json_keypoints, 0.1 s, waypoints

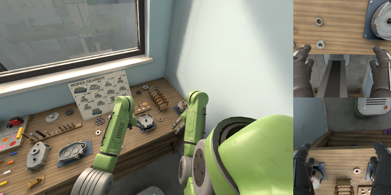R 345 -409 126, 0 0 -100, 0 100 0, 126, tips 18 -74 147, 18 74 147, -18 74 147, -18 -74 147. L 454 -78 126, 0 0 -100, 0 -100 0, 126, tips 18 74 147, 18 -74 147, -18 -74 147, -18 74 147. Base. Camera 107 -36 772, 64 -28 -72, -41 -91 0
{"right": {"points": [345.7, -409.0, 246.2, 345.4, -481.8, 126.0, 345.4, -335.7, 126.4], "thumb": [18.4, -73.8, 146.7], "index": [18.4, 73.6, 146.7], "middle": [-18.4, 73.6, 146.7], "ring": [-18.4, -73.6, 146.7]}, "left": {"points": [453.8, -78.6, 246.4, 453.5, -151.3, 126.2, 453.5, -5.2, 126.5], "thumb": [18.4, 74.0, 146.6], "index": [18.4, -74.1, 146.5], "middle": [-18.4, -74.1, 146.5], "ring": [-18.4, 74.1, 146.5]}, "base": [0.0, 0.0, 0.000]}

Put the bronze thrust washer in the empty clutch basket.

{"right": {"points": [345.2, -408.6, 246.5, 345.1, -481.5, 126.4, 345.1, -335.4, 126.6]}, "left": {"points": [453.3, -78.1, 246.5, 453.2, -151.0, 126.5, 453.2, -4.9, 126.6]}, "base": [27.7, -47.4, 0.001]}
